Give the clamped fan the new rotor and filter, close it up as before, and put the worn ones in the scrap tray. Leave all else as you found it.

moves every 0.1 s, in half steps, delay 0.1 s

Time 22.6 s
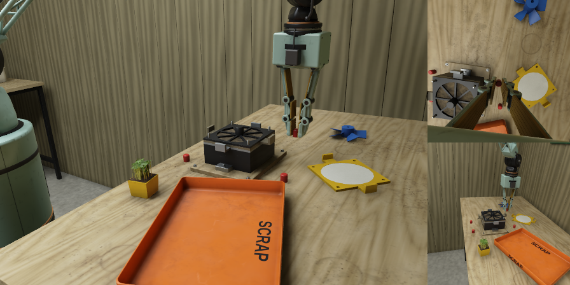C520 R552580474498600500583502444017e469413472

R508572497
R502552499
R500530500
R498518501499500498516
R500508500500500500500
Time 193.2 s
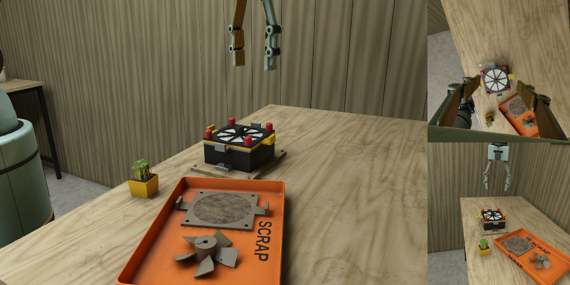C520 R523531481500600500556500417110e427379474

hold
hold
hold
hold
hold
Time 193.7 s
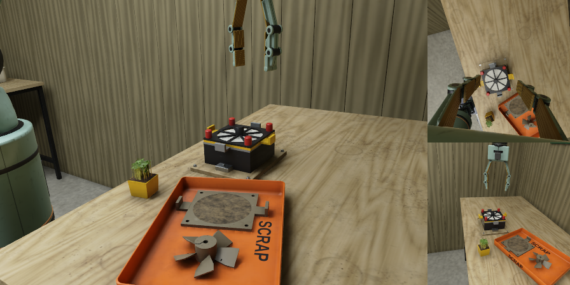C520 R523531481500600500556500417110e427379474

done
